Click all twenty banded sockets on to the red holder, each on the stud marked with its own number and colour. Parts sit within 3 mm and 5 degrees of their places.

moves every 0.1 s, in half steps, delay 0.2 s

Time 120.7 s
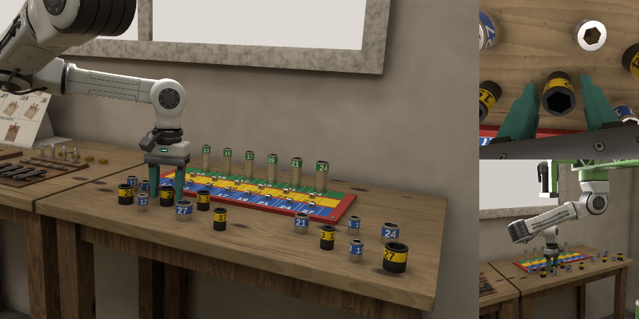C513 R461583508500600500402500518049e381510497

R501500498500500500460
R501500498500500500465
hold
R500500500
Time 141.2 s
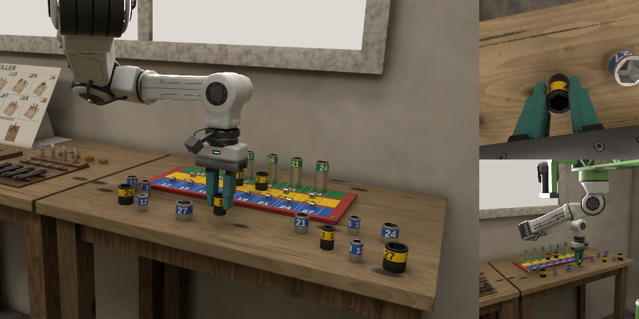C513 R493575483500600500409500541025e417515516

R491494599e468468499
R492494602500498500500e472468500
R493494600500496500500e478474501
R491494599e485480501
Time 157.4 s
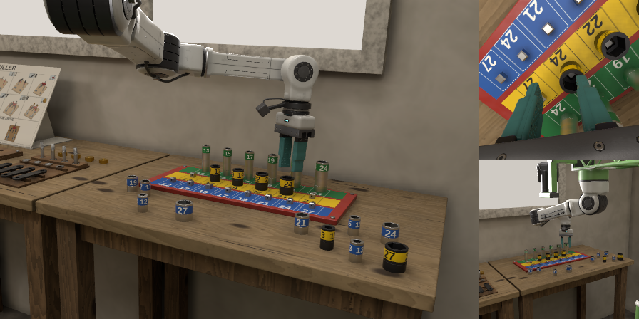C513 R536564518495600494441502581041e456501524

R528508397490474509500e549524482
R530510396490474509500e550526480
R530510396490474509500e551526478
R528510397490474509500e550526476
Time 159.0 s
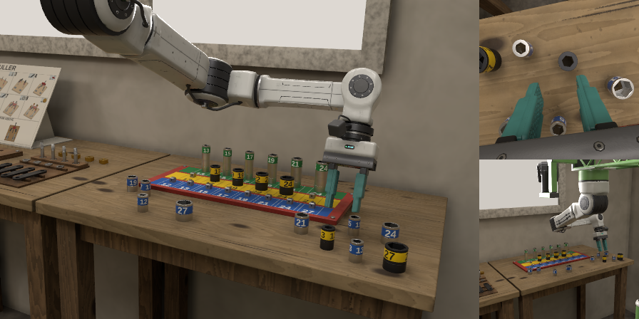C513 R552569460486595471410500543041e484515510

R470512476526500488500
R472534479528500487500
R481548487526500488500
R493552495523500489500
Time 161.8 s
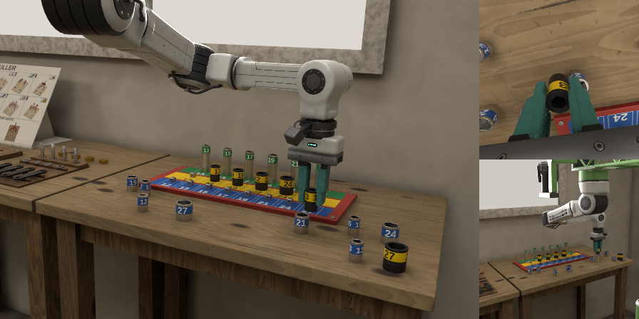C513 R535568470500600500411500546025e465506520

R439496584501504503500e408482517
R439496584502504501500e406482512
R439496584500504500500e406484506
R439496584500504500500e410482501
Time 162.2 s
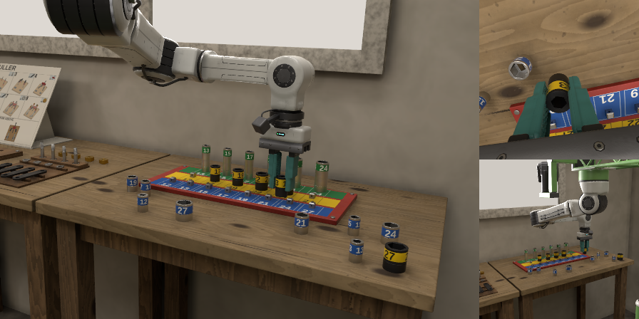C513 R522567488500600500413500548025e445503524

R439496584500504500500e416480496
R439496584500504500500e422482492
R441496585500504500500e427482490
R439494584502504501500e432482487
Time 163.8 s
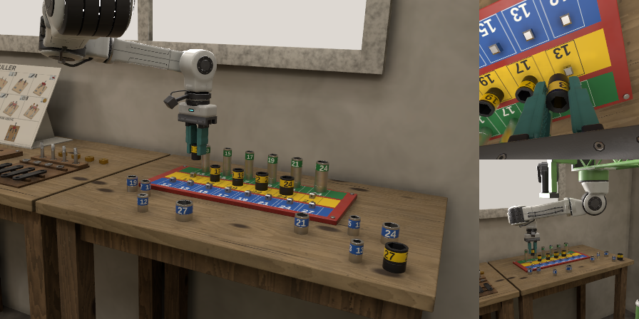C513 R472569557500600500419500558025e402497516

R500510500
hold
hold
R501502498
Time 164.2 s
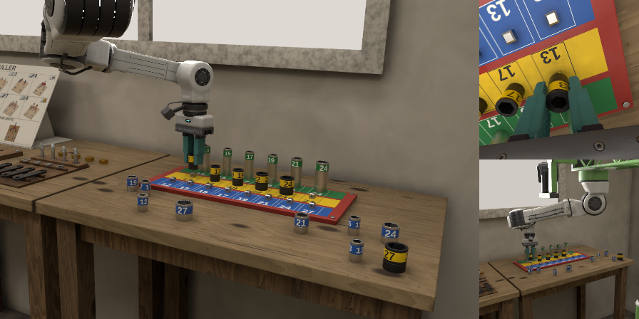C513 R472574558500600500419499559025e402499516

R501506498
R502512501498500499500e506500502
R500514500
R500514500
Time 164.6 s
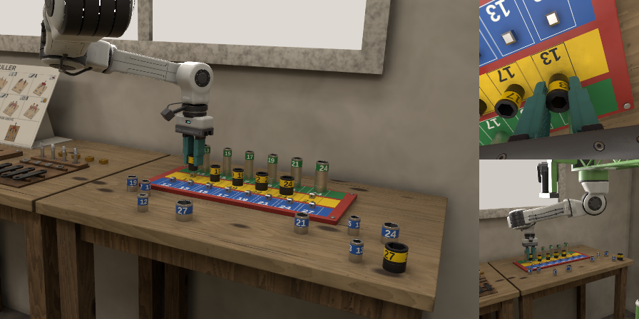C513 R472576558500600500419500559025e403500516

R501514498
R500514500
R500516500
R500518500
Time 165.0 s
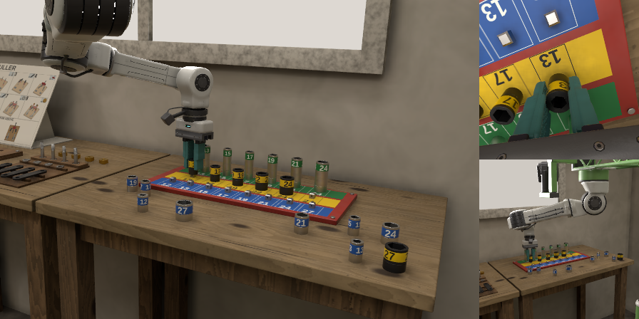C513 R472578558500600500419500559025e403501516

R500516500
R500520500
R500522500
R500524500
R500528500
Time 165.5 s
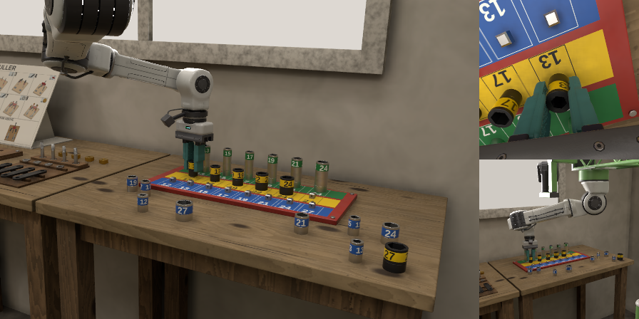C513 R472579558500600499419500559025e404501516

R500530500
R500532500
hold
hold
R500510500
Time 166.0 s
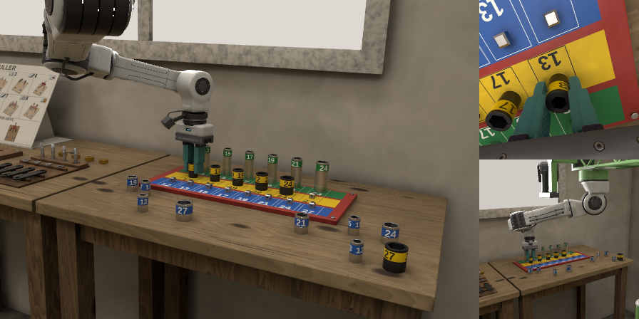C513 R472580558500600499419500559025e404502516

R499498502
R499496502500500500500
hold
hold
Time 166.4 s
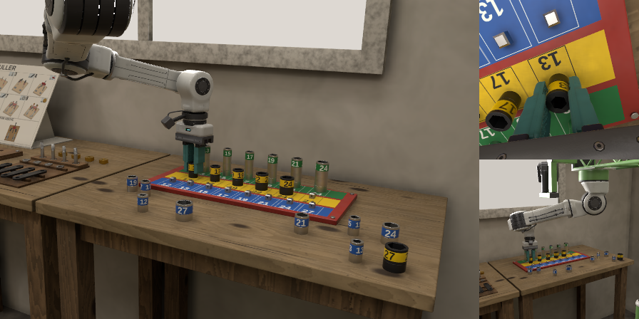C513 R472580558500600499419500559025e404502516

R499496502500500500510
R499496502500500500507
hold
hold
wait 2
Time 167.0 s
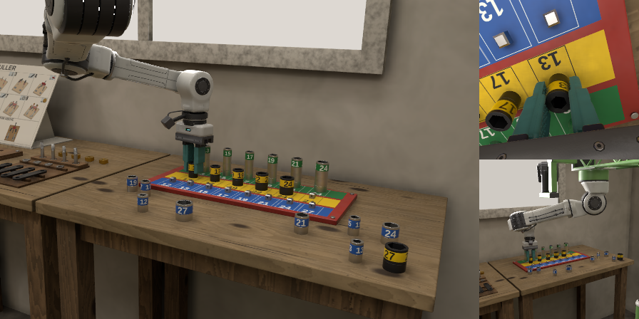C513 R472580558500600499419500559032e404502516

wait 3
R503462499500498500500
R507430492500494500523e492460505
R525430469499492502500e499460508
R548452441497492501500e513476511
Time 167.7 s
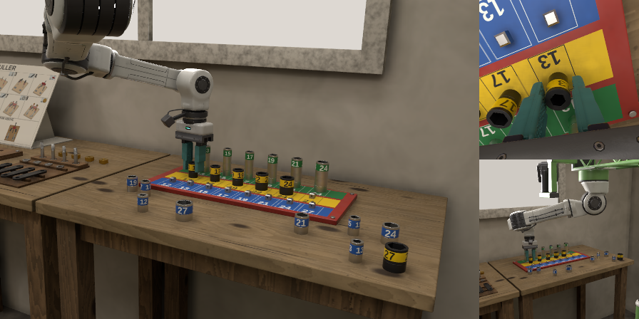C513 R472572558500600500418500557032e403498516

R564476426497490501500e525492514
R568494421497490501500e533502514
R571502420497490501500e539510515
R569504417498490499500e544512514
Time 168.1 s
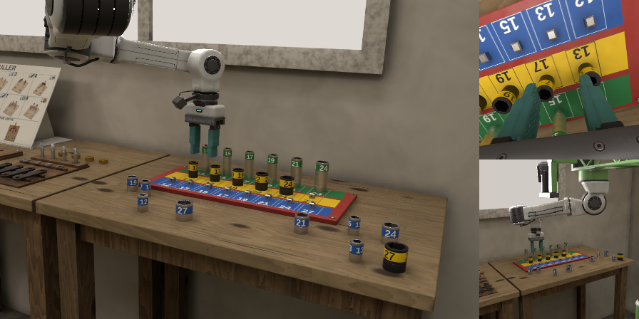C513 R484566543499600498414500551055e407495519

R569504417498490499500
R569504419497490501500
R571502420497490501500
R571502420498490499500e568514513
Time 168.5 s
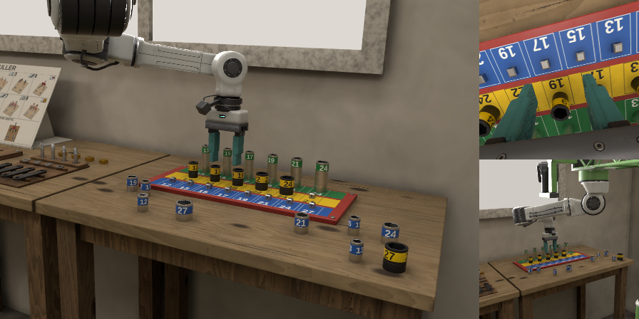C513 R499567526499600497411500545055e418498522

R569502419498490499500e573512510
R569504419497490501500e578512508
R569504419497490501500
R569502417498490499500
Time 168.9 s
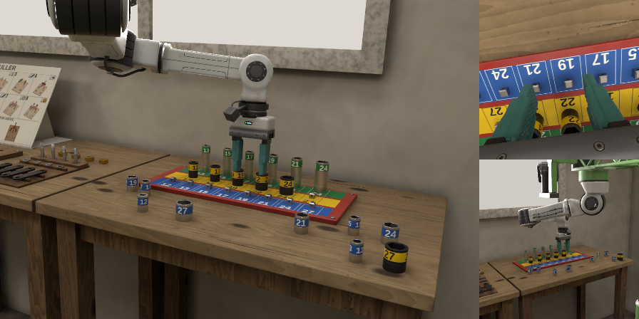C513 R514568508499600496407500538055e434501524

R569502417498490499500
R571502420500490500500e592516489
R571504420499490502500e592508487
R569502419497490501500
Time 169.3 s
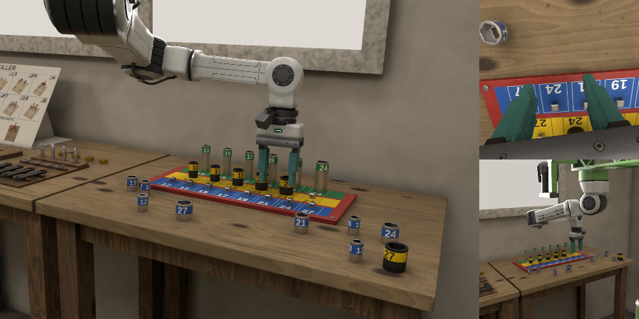C513 R527568493499600494405501531055e453505523

R569502419498490499500
R571502420498490499500
R571504420498490499500e591508463
R569504419498490499500e587504460
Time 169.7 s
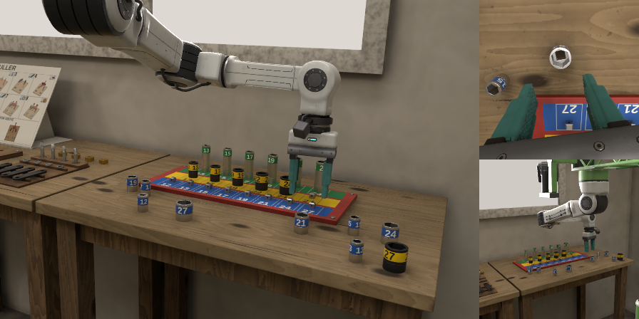C513 R544569473498600493403500523055e473508517

R569502419498490499500e586506453
R569502419498490499500e583506448
R567502423498490499500e578504446
R563502428498490499500e572500446
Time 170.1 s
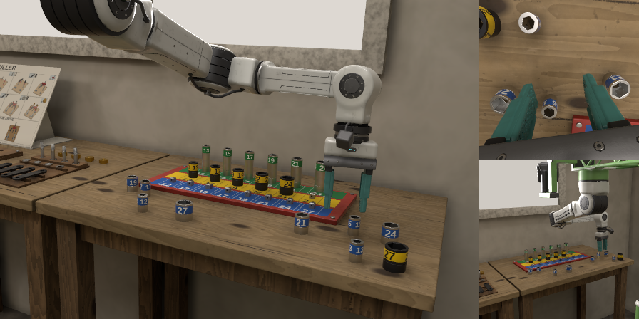C513 R557570458498600492401500517055e492509507

R553502437500492500500
R543500448500494500500
R524500470
hold
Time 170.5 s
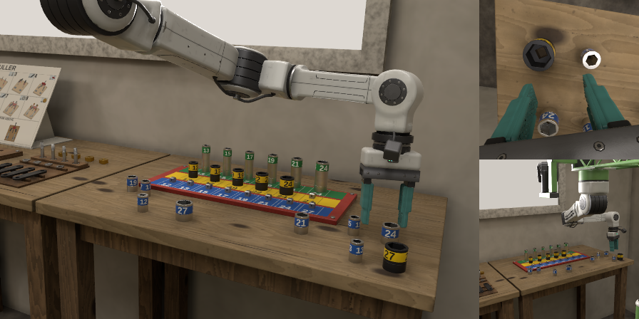C513 R571570442498600491400499510055e505509496

R502500501
hold
R499502497
R496516488505500498500
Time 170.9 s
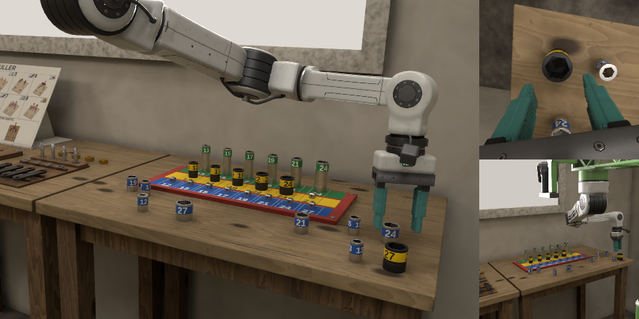C513 R572571441499600491400499509055e506509495

R495534479511500498500
R497544480513500499500
R499544487511500500500
R498538493506500500500
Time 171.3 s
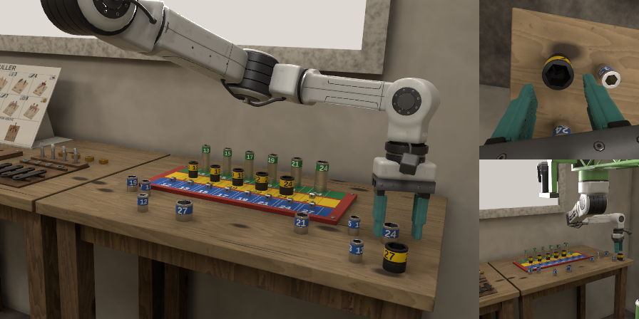C513 R572577437500600497400500509055e508511492

R499530497e500508494
R500516500
hold
hold
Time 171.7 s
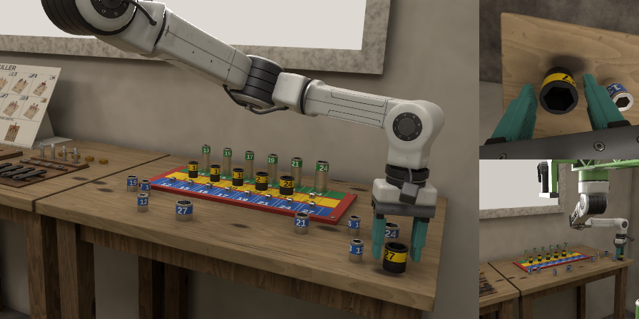C513 R571583437500600500400500509055e509513490

R498498499500500500460
R500498500500500500460
R500500500500500500460
hold
R500500500500500500460
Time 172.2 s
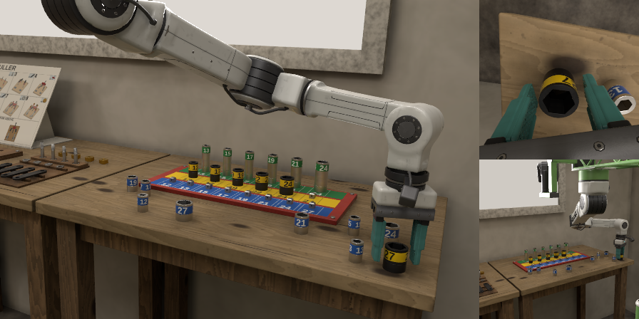C513 R571583437500600500400500509053e509513490

R500498500500500500460
R500498500500500500490
R500498500500500500490
R500498500500500500490
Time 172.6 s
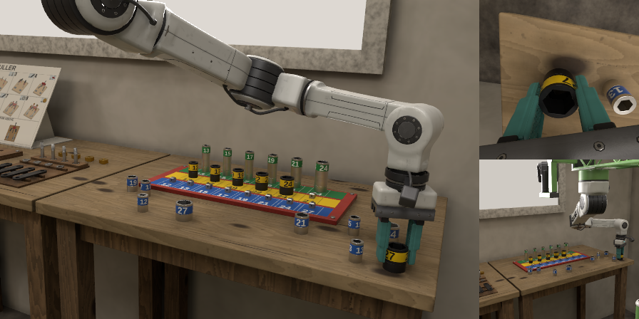C513 R571583437499600500400499509038e509513490

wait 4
R498470499500502500500
R499442504500506500500
R495430526501510498500e493460530
R485434552500514500500
R477456579500516500500
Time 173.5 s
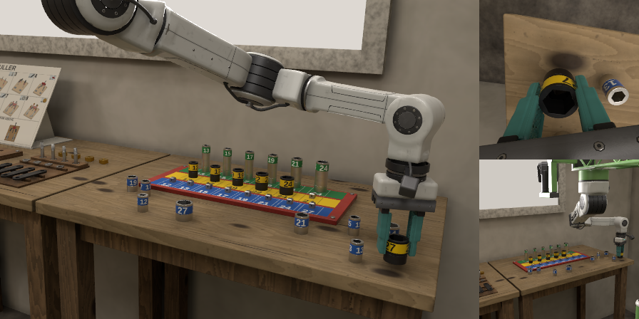C513 R571576437500600500401500512038e509508493

R473482595500516500500
R472498603499516502500e439488556
R472500605499516502500
R472500605500516500500
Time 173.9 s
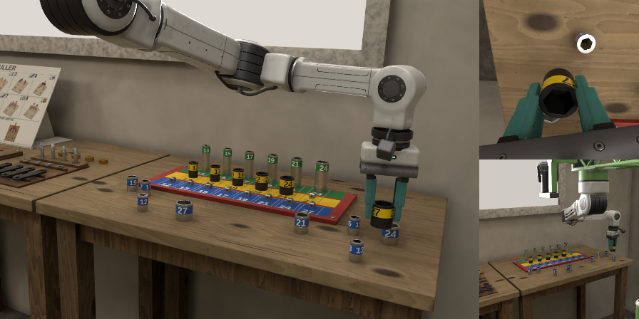C513 R566568455500600500403500524038e498505505

R470498604500518500500
R472498605502518501500e439490537
R472500603502516501500e445484533
R472500603500516500500e446486529
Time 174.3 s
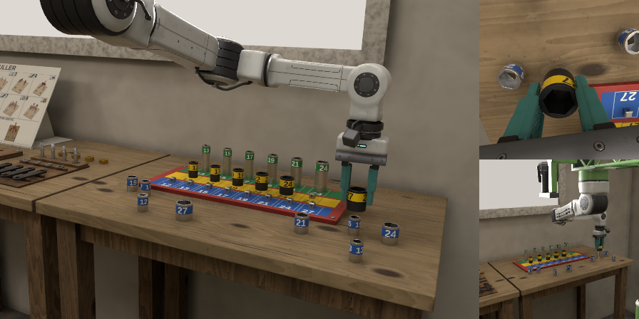C513 R559569480500600500407500538038e484503514

R472500603500516500500e446492525
R472498605500516500500e449492522
R470498602500516500500e455492517
R473498596500516500500e463492514
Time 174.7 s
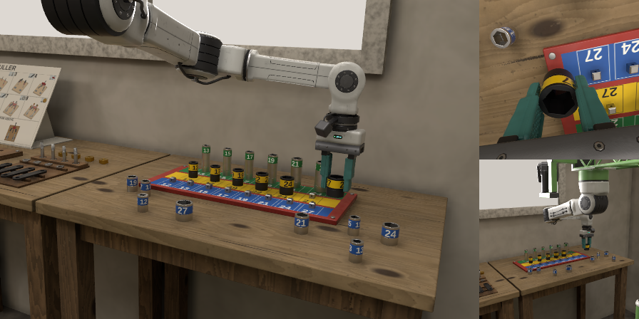C513 R554569500500600500412500547038e473501519

R477502583500514500500e471492510
R485520558502510501500
R490532533502508501500
R496524511
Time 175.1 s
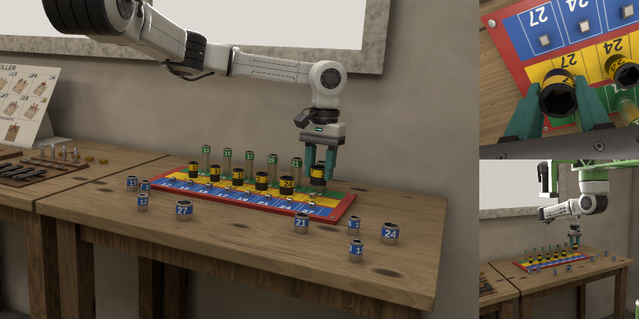C513 R549570519500600500417500556038e467500521

R499508504
hold
hold
R501502498
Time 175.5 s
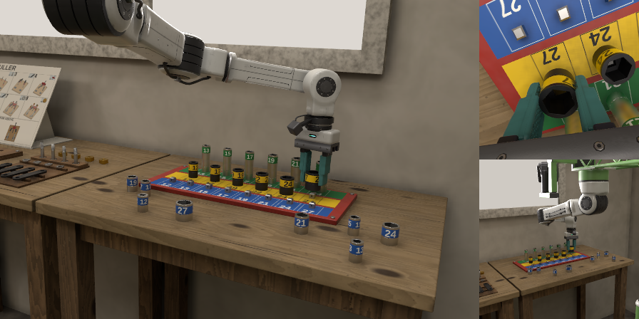C513 R548574522499600500419499559038e467502521

R503506499501500498500
R503512499
R500514500
R500514500
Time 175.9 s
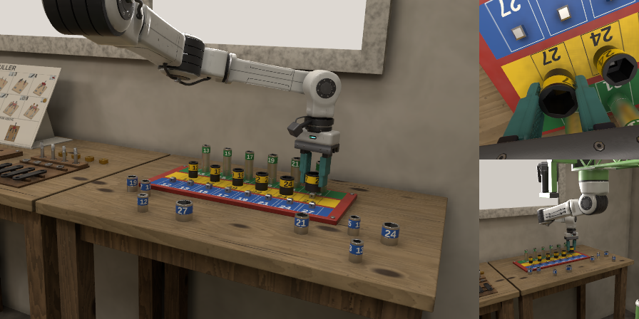C513 R548576522500600500419500559038e467503521

R501512498
R500512500500500500500
R500514500
R500514500
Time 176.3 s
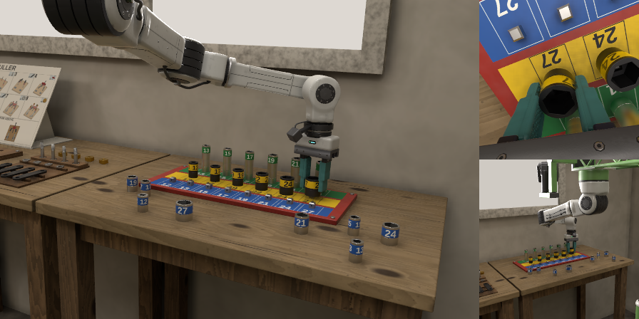C513 R548579522500600500419500559038e467505520

R500516500
R500518500
R500520500
R500522500
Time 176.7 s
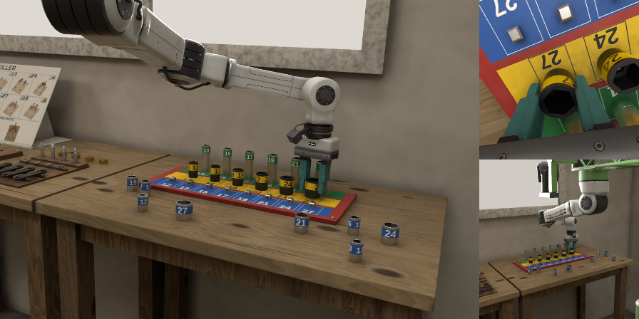C513 R548579522500600500419500559038e467505520

R500526500
R500524500
R500524500
hold
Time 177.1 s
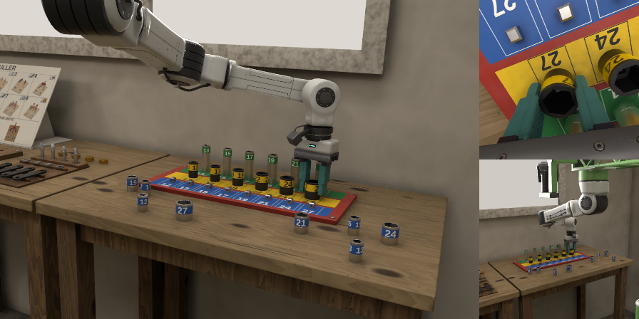C513 R548580522500600500419500559038e467506520

hold
R500510500
R499498502
R499496502
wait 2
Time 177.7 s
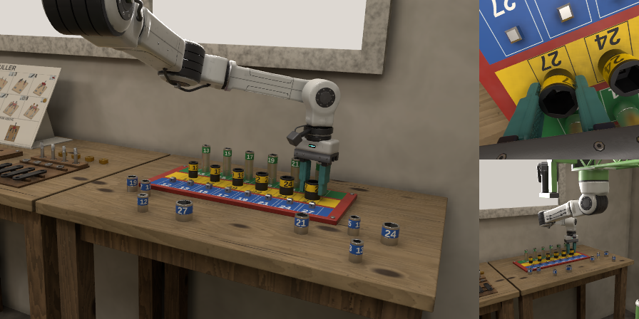C513 R548580522500600500419500559038e467506520

R500496500500500500510
R500496500500500500507
hold
R500498500
hold
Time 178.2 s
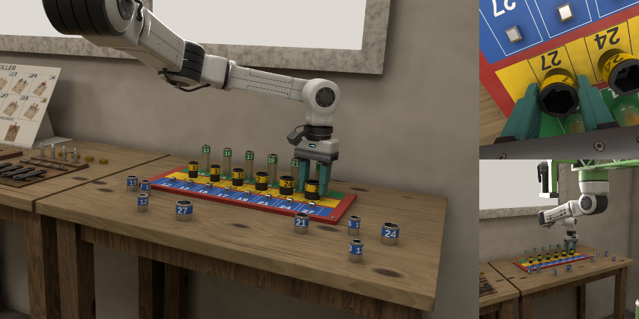C513 R548580522500600500419500559048e467506520

hold
hold
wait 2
R500466500500498500500e499472508
R500432496499496502500e496460511
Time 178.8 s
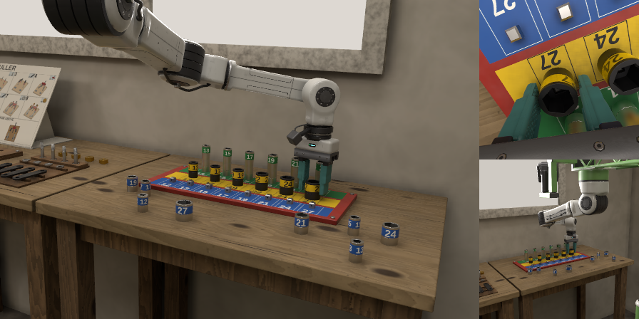C513 R548580522500600500419500559045e467506520

R493424474497492501500e491462512
R486442446497490501500
R482472423497490501500
R479500409497490503500
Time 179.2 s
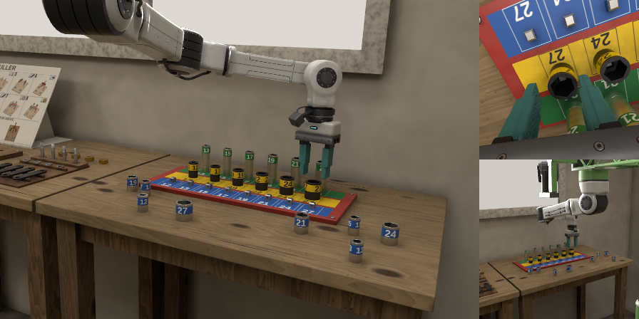C513 R547566516499600499416500554045e465499522

R477516402497490503500e497518497
R477518402497490503500e501516496
R477518406495490502500
R479516413496492500500
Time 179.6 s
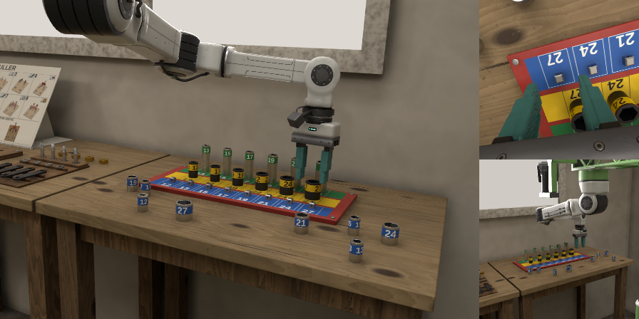C513 R541569494498600497412500547045e464502522

R483514425497494501500
R486512439497494501500
R492506465
R496502488
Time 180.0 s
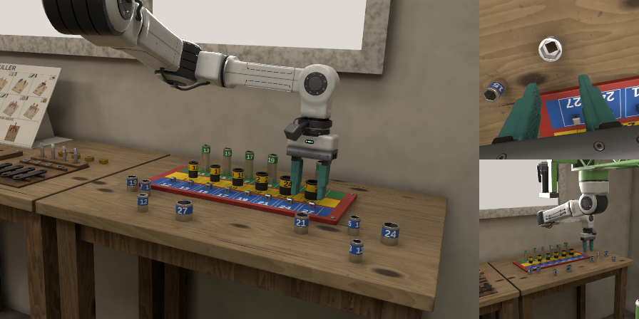C513 R538571479498600494410500543045e466507520

hold
hold
R492514486503500499500e503500499
R484530473507500498500
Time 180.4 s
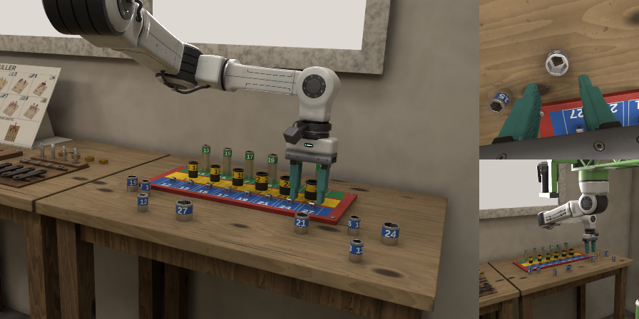C513 R538572479498600494409500543045e466508520

R486538475508500496500
R492542486506500496500
R496538494
R498532499502500501500
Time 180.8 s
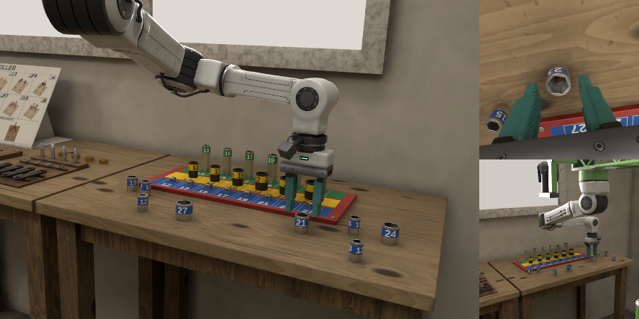C513 R535579474500600499409500542045e466511519

R500518500
hold
hold
R500498500500500500460
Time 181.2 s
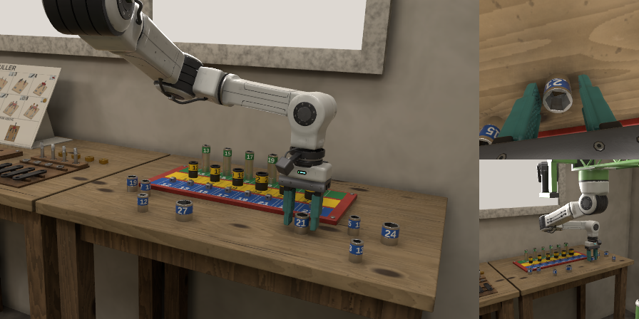C513 R535584474499600500409500542045e466513518

R500498500500500500460
R500498500500500500460
hold
R500500500
R500500500501500498464
hold
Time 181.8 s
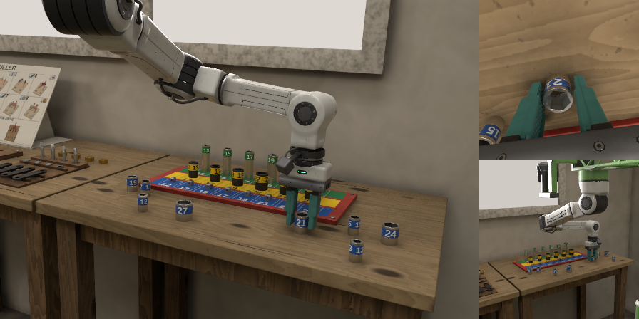C513 R535584474500600500409500543028e466513518

R498500499500500500500
hold
hold
R500500500
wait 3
R497480509500502500500
R492462521500504500500e488470515
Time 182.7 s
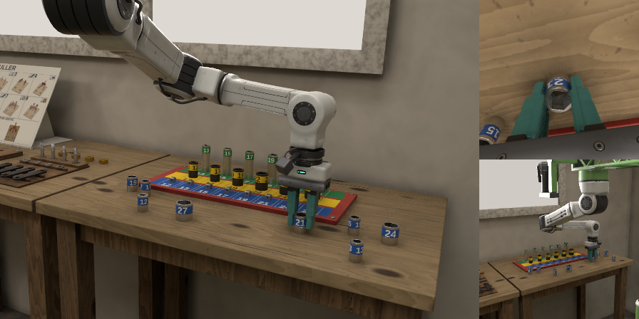C513 R535584474500600500409500543028e466513518

R484464548500508500500
R475476572500510500500
R470484585500512500500
R469484589500512500500
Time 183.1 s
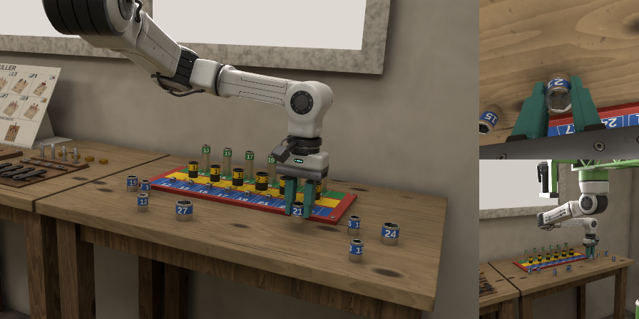C513 R533578481500600500411500546028e459507521

R469486589500512500500e444472513
R469486589500512500500e449472511
R472486581500512500500e455480507
R475488572502510501500e462484505
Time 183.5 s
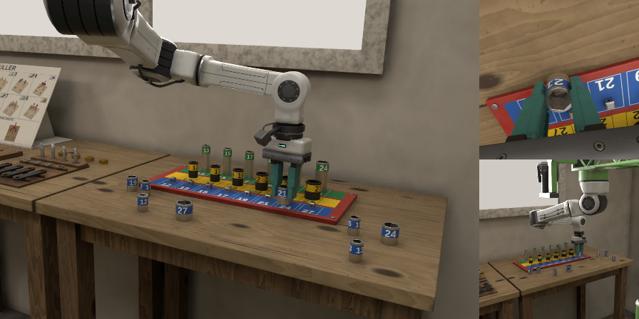C513 R526575500500600500416500554028e446502524

R482500553502506501500e473490503
R487510536500504500500
R493510519
R498504506500502500500
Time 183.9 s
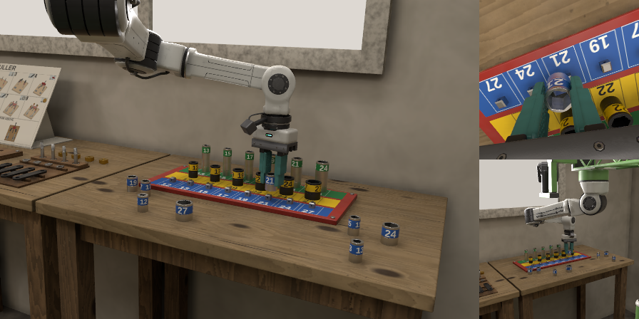C513 R521574514500600500420500559028e440500525

hold
hold
R501502498
R501506498
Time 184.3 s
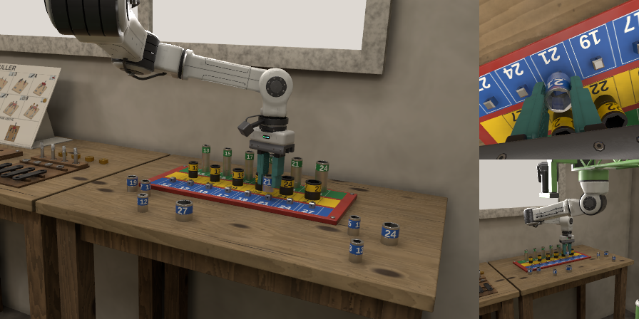C513 R521575516500600500420500560028e440501525

R501512498
R500514500
R500514500
R500514500
